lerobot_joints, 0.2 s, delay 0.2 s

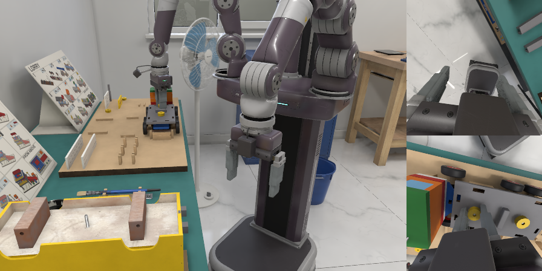R joints 56 9 36 119 0 16 147, 213 -411 102, 0 0 -100, 38 92 0, 25. L joints -1 39 17 81 0 44 1, 524 184 125, 0 0 -100, 0 -100 0, 94. Torso joints 709. Base. Camera 1049 458 483, -72 -57 -40, -62 79 1
{"right_j1.pos": 55.6, "right_j2.pos": 9.2, "right_j3.pos": 35.6, "right_j4.pos": 119.5, "right_j5.pos": 0.2, "right_j6.pos": 15.7, "right_j7.pos": 146.7, "right_grip.pos": 27, "left_j1.pos": -0.5, "left_j2.pos": 38.6, "left_j3.pos": 16.5, "left_j4.pos": 80.7, "left_j5.pos": 0.0, "left_j6.pos": 44.2, "left_j7.pos": 0.5, "left_grip.pos": 100, "t1.pos": 708.9, "forward.pos": 0.0, "left.pos": 0.0, "turn_left.pos": 0.0}

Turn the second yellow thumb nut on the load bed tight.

{"right_j1.pos": 55.4, "right_j2.pos": 9.2, "right_j3.pos": 35.6, "right_j4.pos": 119.5, "right_j5.pos": 0.0, "right_j6.pos": 15.8, "right_j7.pos": 149.4, "right_grip.pos": 37, "left_j1.pos": -0.5, "left_j2.pos": 38.6, "left_j3.pos": 16.5, "left_j4.pos": 80.7, "left_j5.pos": 0.0, "left_j6.pos": 44.2, "left_j7.pos": 0.5, "left_grip.pos": 100, "t1.pos": 708.9, "forward.pos": 0.0, "left.pos": -0.1, "turn_left.pos": 0.0}
